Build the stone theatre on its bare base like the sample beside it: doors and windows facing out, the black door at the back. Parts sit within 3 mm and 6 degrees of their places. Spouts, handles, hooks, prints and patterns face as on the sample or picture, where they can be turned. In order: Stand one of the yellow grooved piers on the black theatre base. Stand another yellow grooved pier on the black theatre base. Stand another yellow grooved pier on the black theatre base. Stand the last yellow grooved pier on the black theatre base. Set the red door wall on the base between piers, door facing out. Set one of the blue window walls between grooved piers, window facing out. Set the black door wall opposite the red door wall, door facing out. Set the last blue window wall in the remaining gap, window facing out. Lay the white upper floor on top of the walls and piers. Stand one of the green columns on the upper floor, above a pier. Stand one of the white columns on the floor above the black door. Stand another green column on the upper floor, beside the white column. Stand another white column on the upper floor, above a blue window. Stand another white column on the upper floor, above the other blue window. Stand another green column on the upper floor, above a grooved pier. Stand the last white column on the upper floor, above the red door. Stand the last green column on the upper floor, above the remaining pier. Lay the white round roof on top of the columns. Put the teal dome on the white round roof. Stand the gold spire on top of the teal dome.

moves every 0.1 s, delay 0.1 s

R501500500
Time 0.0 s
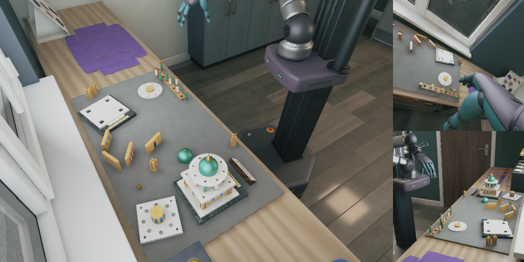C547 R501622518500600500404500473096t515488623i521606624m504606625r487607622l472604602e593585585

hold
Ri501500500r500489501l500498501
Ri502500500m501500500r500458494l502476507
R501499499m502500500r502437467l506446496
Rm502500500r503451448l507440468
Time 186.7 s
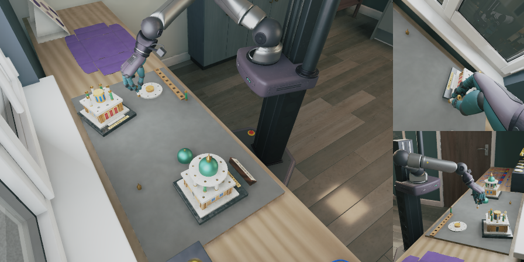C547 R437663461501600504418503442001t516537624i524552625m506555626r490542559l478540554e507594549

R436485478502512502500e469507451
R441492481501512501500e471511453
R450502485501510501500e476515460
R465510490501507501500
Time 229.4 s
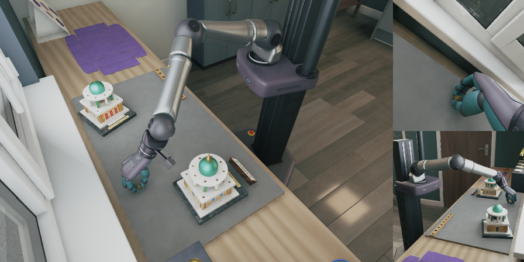C547 R453694370500600500414500450007t515535624i524558625m506556625r490540561l479539556e496609466

R497473507
R492464517t500505499m500497499
R485461530
R480463541
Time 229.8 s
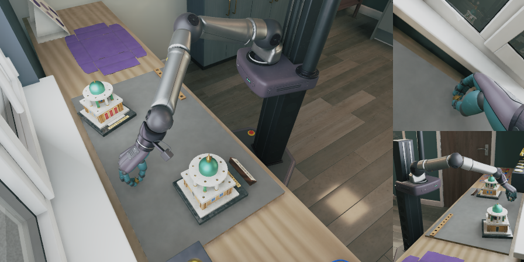C547 R450683375500600500414500450007t515536625i524558625m506557625r490541560l479540554e495603472

R476467548e493479544
R474470552e494481547
R473472554500500501500e496483547
R472472555e498485546
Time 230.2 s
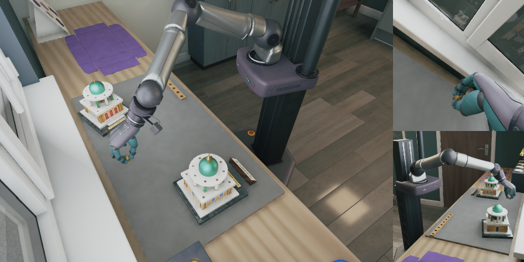C547 R441673392499600500414499450007t515536625i524558625m506557625r490541560l479540554e493596487

R472473555e500487545
R472473555e501489544
R472473555e503491543
R472473555e504493541
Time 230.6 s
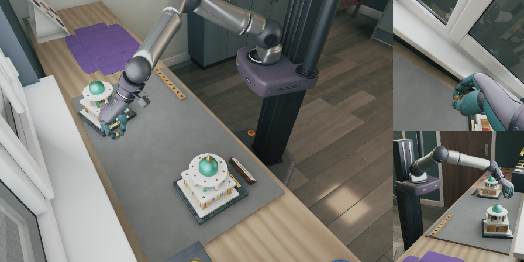C547 R432665408499600500414499450007t515536625i524558625m506557625r490541560l479540554e493591502

R472473555e505495540
R472473554500500501500e505497538
R472473554
R472473554
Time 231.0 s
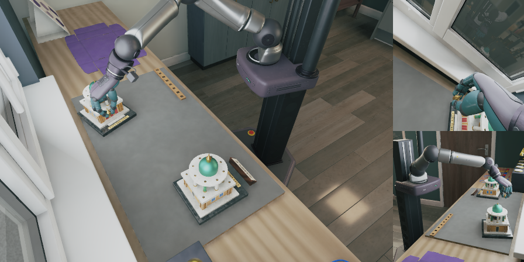C547 R422656426498600500414498450007t515536625i524558625m506556625r490541560l479540554e495589516

R473473554
R473474555e505505530
R472475555500499501500e504508528
R472477556e503510525
